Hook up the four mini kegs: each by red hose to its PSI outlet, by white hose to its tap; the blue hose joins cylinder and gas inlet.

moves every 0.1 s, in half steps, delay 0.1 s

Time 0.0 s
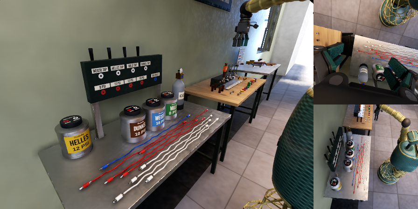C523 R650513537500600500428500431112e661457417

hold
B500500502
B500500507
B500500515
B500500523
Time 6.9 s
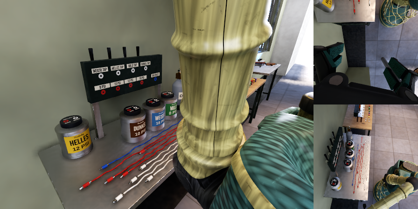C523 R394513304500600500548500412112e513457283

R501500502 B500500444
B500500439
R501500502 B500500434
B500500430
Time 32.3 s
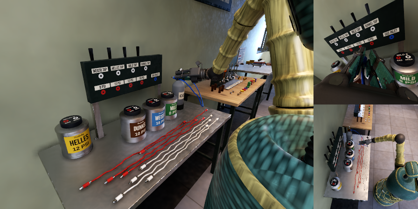C523 R539555495414514549547561564014e591459385

R500490504
R499500503504500500500
R498500501
hold
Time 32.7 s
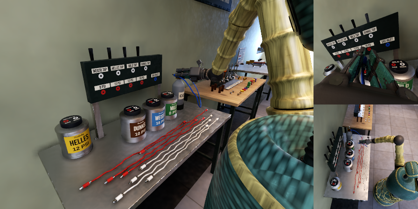C523 R539552497416509554549556567014e584460383

hold
hold
hold
hold
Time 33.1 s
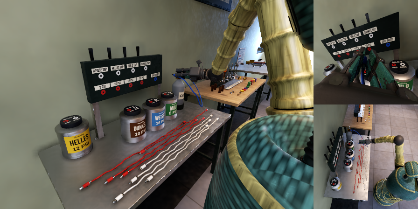C523 R539552496416509554549556567014e584460383

hold
R503510510493504504500e473508508
R508526523486510508500e452518520
R511548544476516511500e471526543
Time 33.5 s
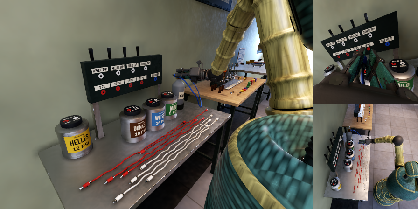C523 R540554498417509555549559564014e582461383

R519566563466520517500e505530566
R523576579457518521500e531536586
R516576587454512525500
R492562593457502526500
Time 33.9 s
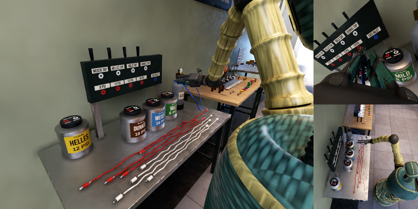C523 R543568512422513561545580540014e582467397

R472542598464490527500
R449520601473480526500
R432504604481478524500
R425498603489482517500
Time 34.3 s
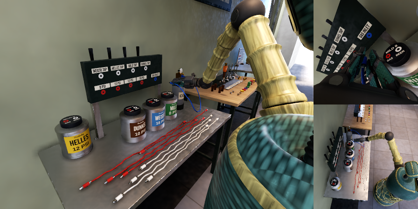C523 R536576534414511550525594522014e592480419

R424496599495488512500
R435496586e474566553
R442496569
R456494545
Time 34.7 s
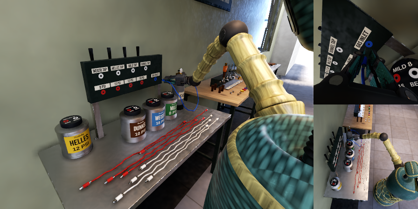C523 R522576554410507543517597520014e589497434

R470494524
R487494509
R496496502
hold
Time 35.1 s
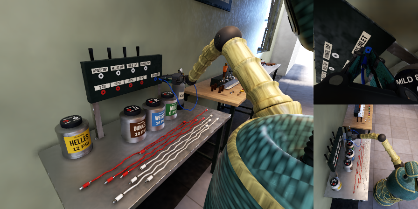C523 R517576559410506544517597520014e585502437

hold
hold
hold
R499496498
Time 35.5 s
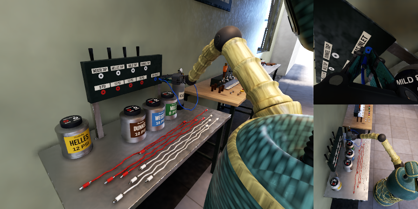C523 R516576559410506544517597520014e585502437

hold
R501496497
hold
R499498498
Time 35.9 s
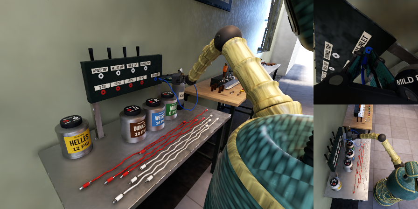C523 R517575559410506544517597520014e585502437

hold
hold
R492502507
R484508516
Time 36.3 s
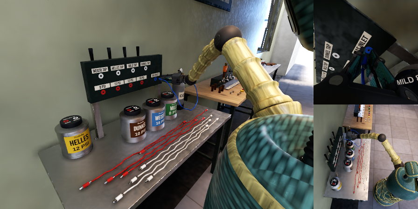C523 R516576559410506544517597520014e585502437

R479512521
R481512520
R484504513
R487500509
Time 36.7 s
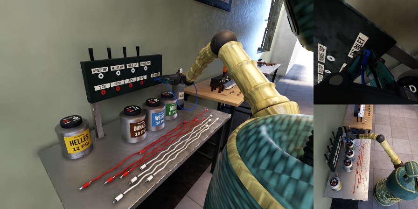C523 R513578564410506544517597520014e582506440

R488498507
R491498505
R492498507
R490498508
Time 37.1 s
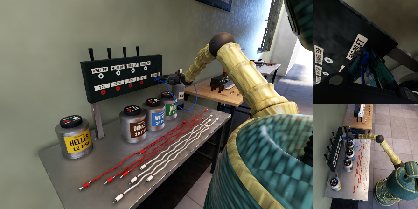C523 R511578565410507544517597520014e580508441

R491498505
hold
hold
hold
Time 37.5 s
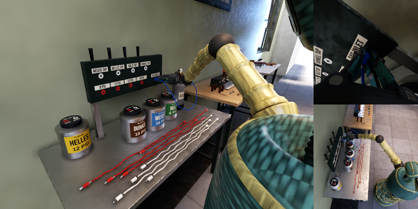C523 R510578566410507543517597520014e580509441

hold
R483498507501502502500
R476500511501504502500
R477500508
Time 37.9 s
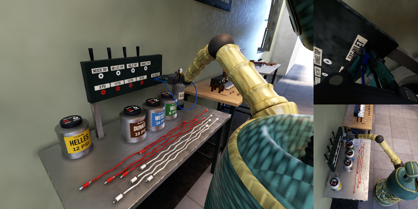C523 R509578567410506544517597520014e579510442

R484498504
R492498502
R497498499500500500510
R499498498500498500505
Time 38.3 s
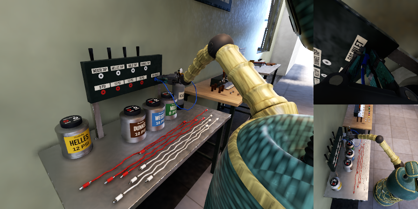C523 R509578567411506544517597520015e579510442

R502498495
R510500485
R516500475499500498500
R513502474
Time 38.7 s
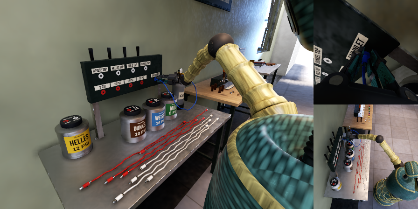C523 R509578565410506543516597520019e579509441

R509500479
R502502487
hold
hold
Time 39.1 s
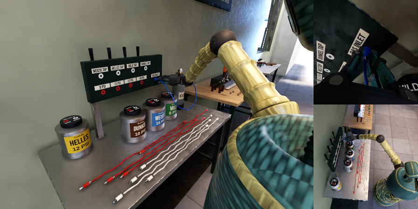C523 R511579561410507543517597520019e581506439

R496498497499498498480
hold
R499498498500500500500
hold
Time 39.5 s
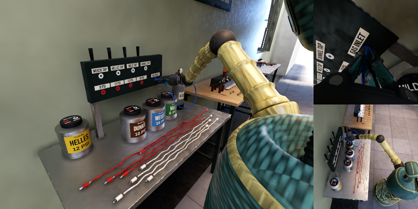C523 R511579561410508543518596520008e580506439

R498498501
R491498505e502504504
R482498510500502500500
R475500514
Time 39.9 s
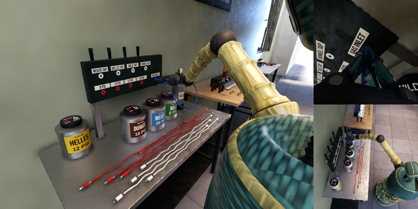C523 R511579561410508542517597519008e581506440

R468500517501504502500
R466500521
R468500520
R466498517
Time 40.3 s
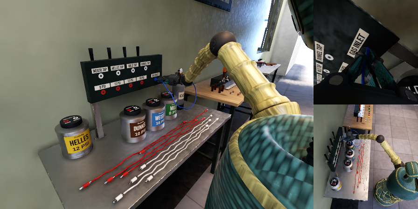C523 R510579562410507542517597519008e580507440

hold
hold
hold
R477498508
